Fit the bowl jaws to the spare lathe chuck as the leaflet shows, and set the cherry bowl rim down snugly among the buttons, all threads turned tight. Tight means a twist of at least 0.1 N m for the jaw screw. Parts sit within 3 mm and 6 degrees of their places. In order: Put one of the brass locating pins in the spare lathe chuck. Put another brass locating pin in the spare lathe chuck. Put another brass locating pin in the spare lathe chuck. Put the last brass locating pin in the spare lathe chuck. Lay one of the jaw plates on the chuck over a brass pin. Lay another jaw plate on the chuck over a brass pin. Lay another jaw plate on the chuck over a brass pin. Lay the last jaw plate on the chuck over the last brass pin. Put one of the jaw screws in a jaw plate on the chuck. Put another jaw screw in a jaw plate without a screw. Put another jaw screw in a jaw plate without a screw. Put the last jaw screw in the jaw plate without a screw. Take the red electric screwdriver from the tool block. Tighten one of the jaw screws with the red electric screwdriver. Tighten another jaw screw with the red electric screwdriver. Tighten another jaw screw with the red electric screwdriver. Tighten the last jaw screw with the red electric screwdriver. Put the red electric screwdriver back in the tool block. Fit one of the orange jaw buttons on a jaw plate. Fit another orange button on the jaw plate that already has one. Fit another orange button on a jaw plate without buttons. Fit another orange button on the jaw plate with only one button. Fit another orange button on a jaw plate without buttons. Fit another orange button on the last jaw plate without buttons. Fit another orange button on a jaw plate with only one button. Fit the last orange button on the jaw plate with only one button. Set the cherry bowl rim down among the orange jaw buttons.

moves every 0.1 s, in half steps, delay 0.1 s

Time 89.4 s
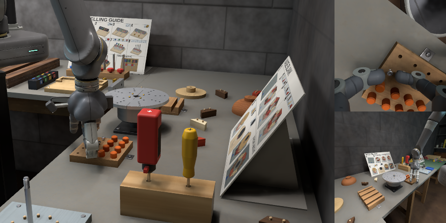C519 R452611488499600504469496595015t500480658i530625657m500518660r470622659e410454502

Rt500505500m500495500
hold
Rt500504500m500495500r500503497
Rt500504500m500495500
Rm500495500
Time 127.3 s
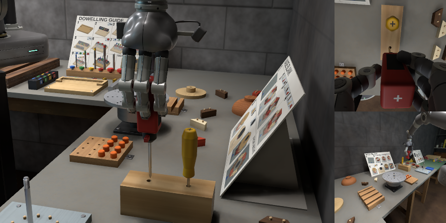C519 R495555433500600500480500402037t500475675i530520676m500534679r470519676e433472509

R494454574502494501500t500507498r500502501
R491466595502494501500t500506498i500501500m500486497
R492476607499494502500m500483496r500502501
R490480613499494502500
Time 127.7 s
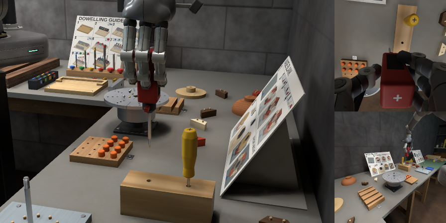C519 R493545449501600500484500401037t500474675i530521676m500534679r470520676e429458522

R490484613502494501500i500502500
R490486611t500506498m500484496
R490488613
R491488616m500483496
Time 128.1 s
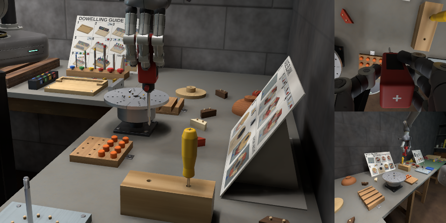C519 R491541477501600500488500401037t500474675i530521676m500534679r470520677e418443542

R490488613m500482495
R490486611e462472554
R490488611500504503500e460476550
R491488612e459478540
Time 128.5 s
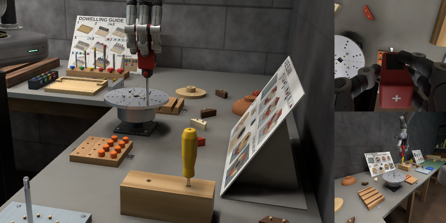C519 R489539499501600500487500401037t500473675i530521676m500533679r470520677e411437551

R489490608502506501500
R489490605502508501500
R490494596500506500500
R492496580500504500500
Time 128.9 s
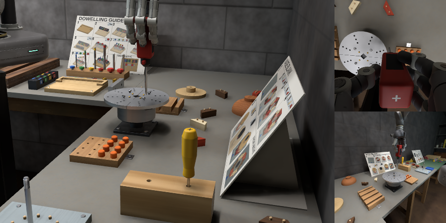C519 R486537526500600500482500402037t500473675i530521676m500533679r470520677e399432560

R494498553
R496498529
R500498514499500502500
R499500509t500507498i500502501m500481495r500501500
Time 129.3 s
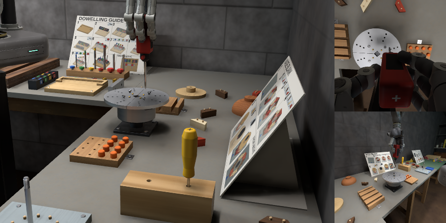C519 R485537537500600499481499402037t500473675i530521676m500533679r470520677e397431562

R500500507
R499498504
R499498504m500484495
R498498506
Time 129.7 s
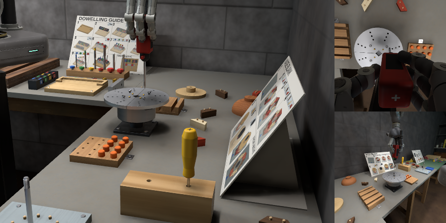C519 R485537538500600499481499402037t500473675i530521676m500533679r470520676e397431562

R498498506497500500500
R499498504
R498500506
R500500507
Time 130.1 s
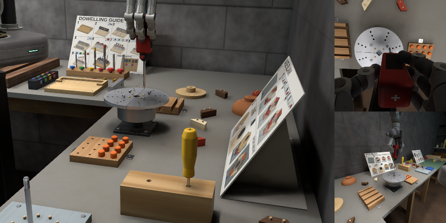C519 R485538539499600497480497402037t500473675i530521676m500533679r470520676e397431563

R500498507497500500500
R498498506
R499502504
R498506503
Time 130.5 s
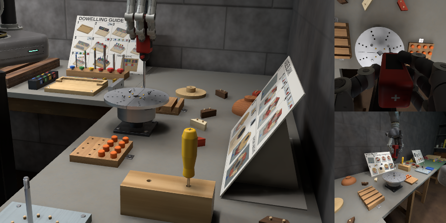C519 R485538541499600496480496402037t500473675i530521676m500533679r470520676e397431564

R498514503
R500520503
R499522502
R498518499
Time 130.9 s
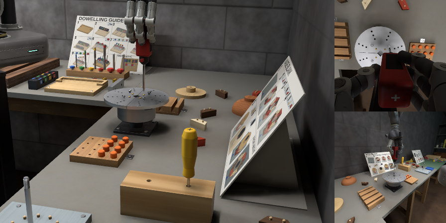C519 R485542542499600496481496402037t500473675i530521676m500533679r470520676e398432564

R498508499
R500502500
R500500500
hold
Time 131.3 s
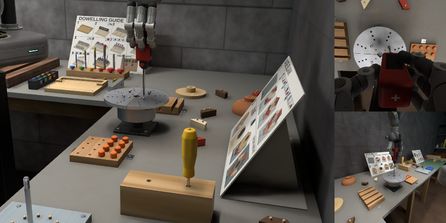C519 R485544542499600496481496402037t500473675i530521676m500533679r470520676e399432564

hold
R499502502
R500504503
R500506503
R500506500
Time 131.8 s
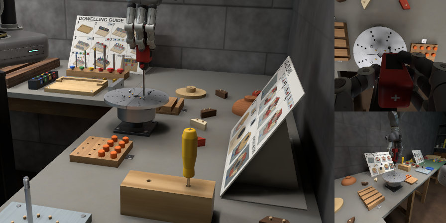C519 R485545542499600496481496402037t500473675i530521676m500533679r470520676e399432565

R498506499
R498506499
R497510500t500507499m500483495r500502501
R500512500
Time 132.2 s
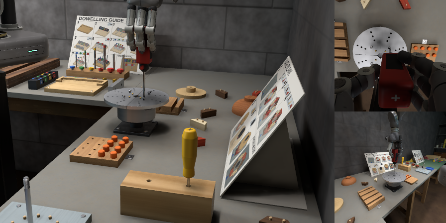C519 R485546542499600496480496402037t500473675i530521676m500533679r470520676e400432565

R500514500
R500514500499500502500m500484496r500501500
R497514500m500486497
Rm500485496
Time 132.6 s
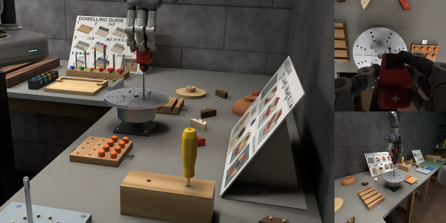C519 R485547542499600496481496402037t500473675i530521676m500533678r470521677e400433565

hold
R498514499m500483495
hold
hold
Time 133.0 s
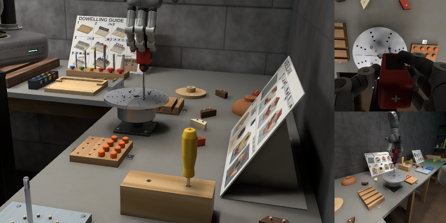C519 R485547542499600496481496402037t500473675i530521676m500533678r470521676e400433565

R498514499
hold
hold
hold
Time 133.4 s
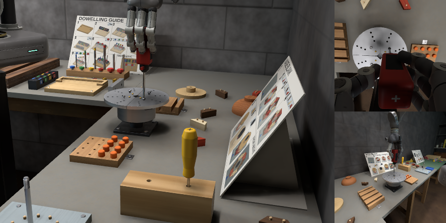C519 R485547542499600496481496402037t500473675i530521676m500533678r470521676e400433565

R497514500
hold
hold
hold
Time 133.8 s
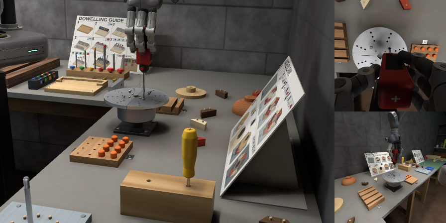C519 R485547542499600496481496402037t500473675i530521676m500533678r470521676e400433565

hold
hold
R498512499
hold
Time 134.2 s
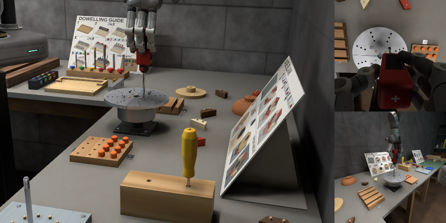C519 R485548542499600496481496402037t500473675i530521676m500533678r470521676e400433565

R498512499
hold
R497512500
hold
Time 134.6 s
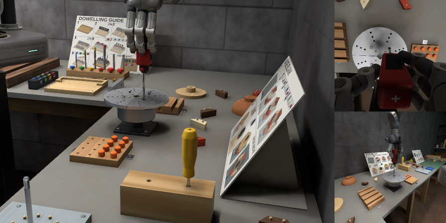C519 R485548542499600496481496402037t500473675i530521676m500533678r470521676e400433565

R500512500
hold
R497512500t500508498m500485497r500499500
hold
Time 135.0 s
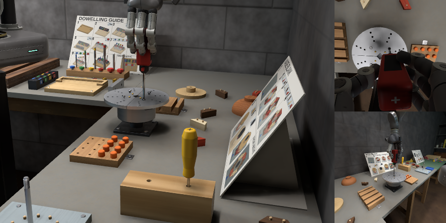C519 R485548542500600496482496402037t500472676i530518676m500532678r470521676e401433565

Ri500506502
R497510500
hold
R497508500t500508498i500502500m500486497
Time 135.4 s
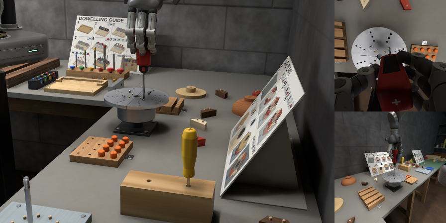C519 R485548542499600495483495402038t500472676i530522677m500533678r470521677e401433565

Ri500498499m500485497r500500499
hold
hold
R497504500502498501500t500510497i500498500m500482496r500499500
R497500500502492501500t500511497
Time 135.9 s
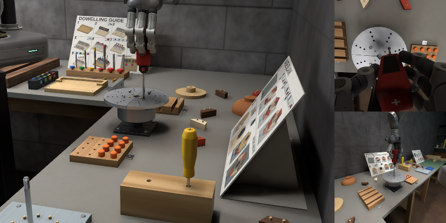C519 R485548542499600496484496401038t500472676i530522677m500532678r470521676e400433565

R497498500500490500500m500481495
R499494502500490500500m500483496
R500482503
R503470507t500510497m500485496r500501500
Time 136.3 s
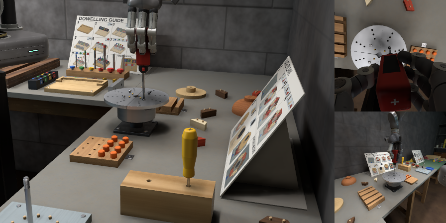C519 R485547542499600495491495400038t500471676i530521677m500532678r470520676e400432564

R506474529500506500500
R513486551499510502500t500509498i500501500r500501501
R517496562499512502500t500508498
R517500562502512501500
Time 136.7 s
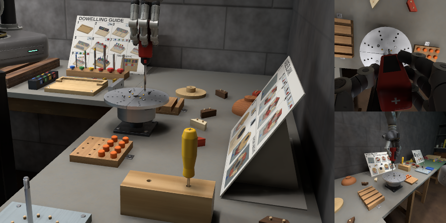C519 R487543552499600495485495401038t500471676i530521677m500532678r470521677e399433567

R510504541502510501500r500502500
R504508518m500486497
R503508507t500507498
Rm500485497
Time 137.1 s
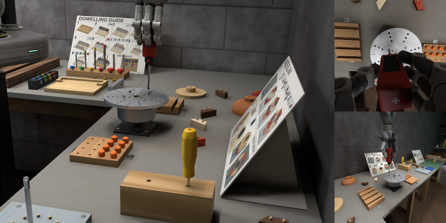C519 R489545558498600496480495402038t500471676i530522677m500532678r470521676e401434570

Rm500484496
hold
Rm500486497r500502501
hold
hold
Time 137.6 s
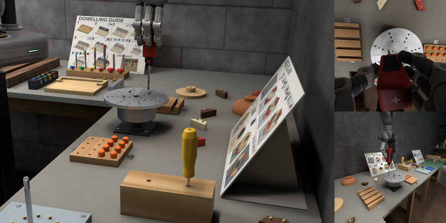C519 R489545558498600496481496402038t500471676i530522677m500532679r470521677e401434570

R500500500497500498500
R500502500496500495500i500501500m500487496
R498504499
R498504499
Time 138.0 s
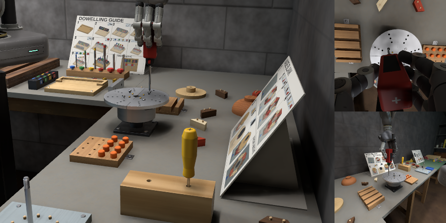C519 R489546558500600494480494402038t500471676i530522677m500532679r470521677e401434570

R500506500
R500510500m500485496
R498514499
R498518499t500508498i500499500r500501500
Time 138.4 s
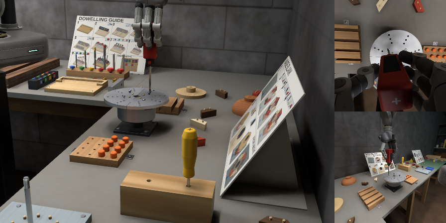C519 R489546558500600494480494402038t500471676i530523677m500532678r470521677e401434570

R500518500t500509498
R499518502t500512496m500488499r500499500
Ri500499500r500499500
Rt500512496
